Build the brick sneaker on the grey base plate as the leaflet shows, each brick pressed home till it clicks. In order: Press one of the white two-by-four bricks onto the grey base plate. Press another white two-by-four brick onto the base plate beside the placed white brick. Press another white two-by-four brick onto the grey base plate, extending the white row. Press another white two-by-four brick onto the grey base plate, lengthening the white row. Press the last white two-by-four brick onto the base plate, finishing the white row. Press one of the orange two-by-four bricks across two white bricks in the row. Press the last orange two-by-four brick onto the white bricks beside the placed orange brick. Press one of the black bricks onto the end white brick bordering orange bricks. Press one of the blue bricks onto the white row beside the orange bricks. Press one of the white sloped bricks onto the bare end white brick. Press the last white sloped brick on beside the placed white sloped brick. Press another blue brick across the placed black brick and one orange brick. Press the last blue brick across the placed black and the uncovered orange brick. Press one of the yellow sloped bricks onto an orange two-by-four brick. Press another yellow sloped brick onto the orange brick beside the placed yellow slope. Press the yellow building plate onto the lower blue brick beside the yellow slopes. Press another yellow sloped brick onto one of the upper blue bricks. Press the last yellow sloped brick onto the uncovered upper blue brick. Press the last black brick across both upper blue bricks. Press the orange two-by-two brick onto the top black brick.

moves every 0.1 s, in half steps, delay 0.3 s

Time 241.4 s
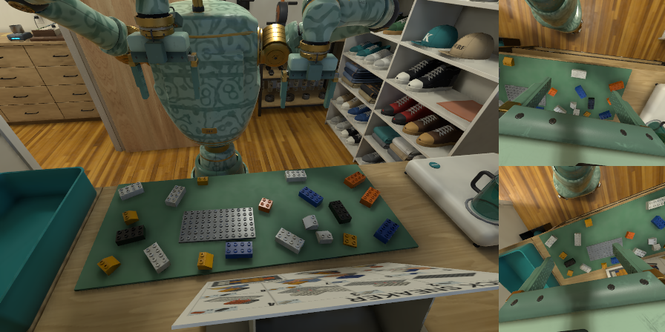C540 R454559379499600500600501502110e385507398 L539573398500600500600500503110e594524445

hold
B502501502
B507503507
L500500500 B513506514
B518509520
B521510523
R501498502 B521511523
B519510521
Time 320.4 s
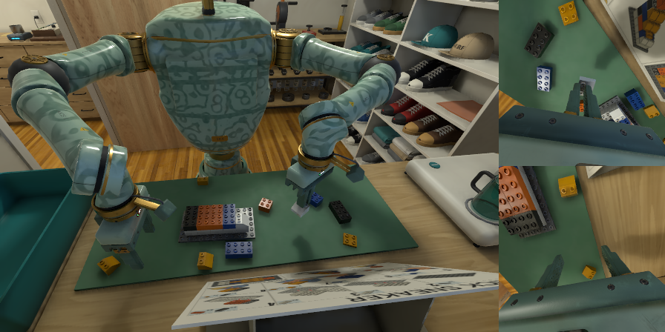C540 R446612314500600500505500400072e396544365 L534610342500600500428500431008e582551397

L480498503500460500500
L478498504500462500500
L478500504500462500500
L478500504500462500500
L480498503500462500500
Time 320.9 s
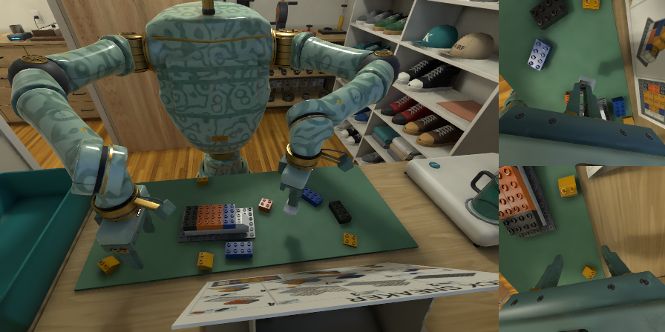C540 R446612314500600500505500400072e396544365 L528610343500600500458500409008e579548394

L481498505500462500500
L478498504500460500500
L478500504500460500500
L478500504500462500500
L480498503500462500500
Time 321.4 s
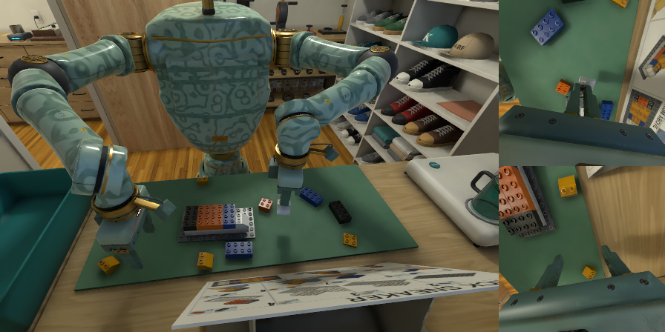C540 R446612314500600500505500400072e396544365 L523610343500600500492500400008e575545392

L478498504500462500500
L478498504501462502500
L479500506500460500500
L480500503500460500500
L480498503500462500500
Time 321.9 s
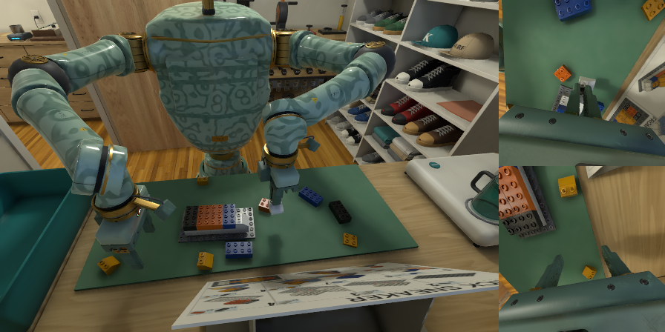C540 R446612314500600500505500400072e396544365 L517610344500600500528500404008e571542390

L478498504500462500500
L478498504500462500500
L478498504500462500500
L480500503500460500500
L480500503500460500500
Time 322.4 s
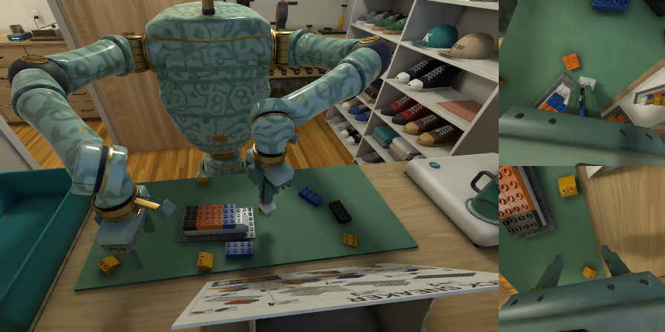C540 R446612314500600500505500400072e396544365 L511610344500600500561500421008e567539388

L478498504500462500500e479480495
L478498504500462500500
L478498504500462500500
L480498503500462500500
L481500505500462500500
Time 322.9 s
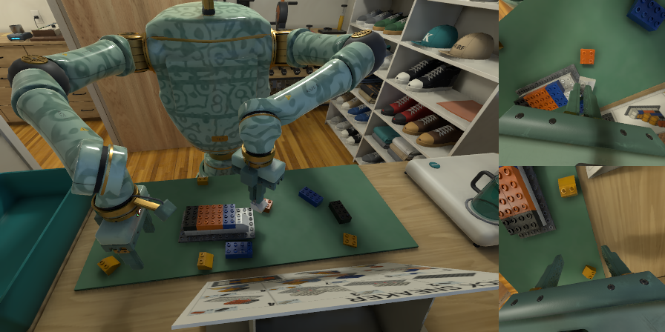C540 R446612314500600500505500400072e396544365 L505610345500600500585500448008e562535386

L481500505500462500500
L478500504500462500500
L480500503500462500500
L482502503500466500500
L486508503500476500500
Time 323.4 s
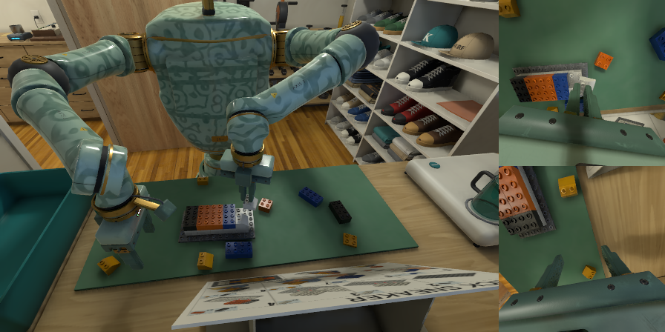C540 R446612314500600500505500400072e396544365 L500610345500600500598500481008e556532384

L492510503500486500500
L496506501
hold
hold
hold
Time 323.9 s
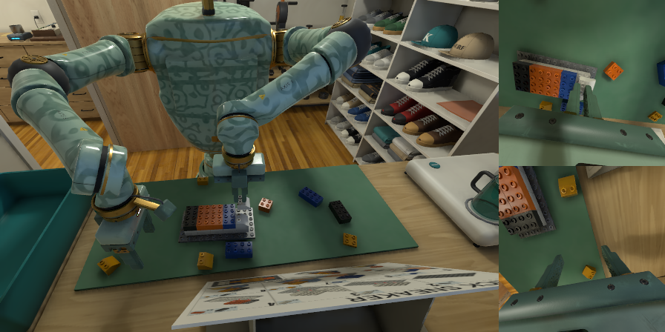C540 R446612314500600500505500400072e396544365 L495612346500600500600500507008e551530383

L498506501500500504500
L496514500498500507500
L495520498
L497520497501500502500
L499518498
L500514500
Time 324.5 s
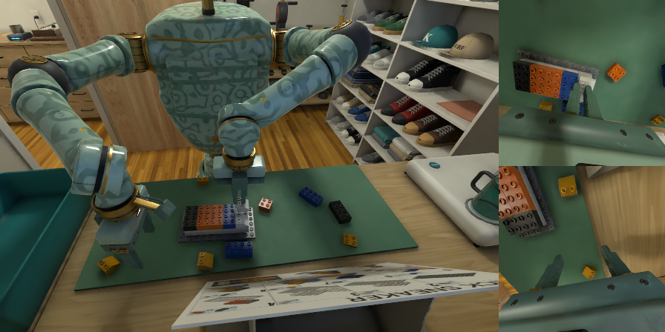C540 R446612314500600500505500400072e396544365 L495614346497600500600503508008e552532383

L498506501
L496500501
L498500501
L502500499
L502504499
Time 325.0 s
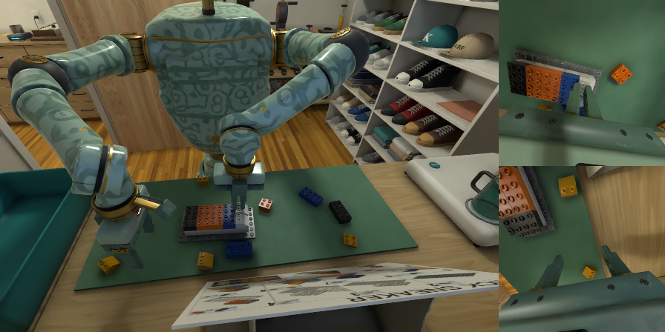C540 R446612314500600500505500400072e396544365 L494618345497600500600503508008e552535382

L500506500
hold
hold
L500502500
L500498500
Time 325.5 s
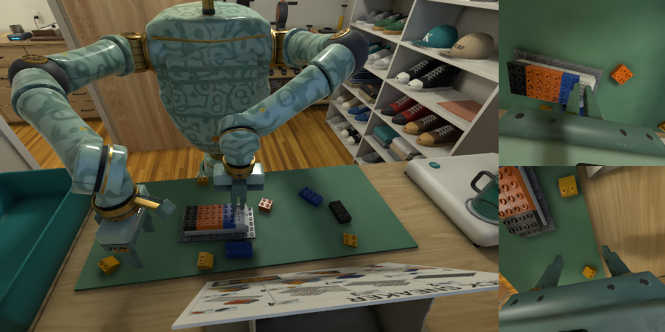C540 R446612314500600500505500400072e396544365 L494618345497600500600503508008e551535382

hold
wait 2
L499498503500500500510
L499498503500500500507
hold
L500498500
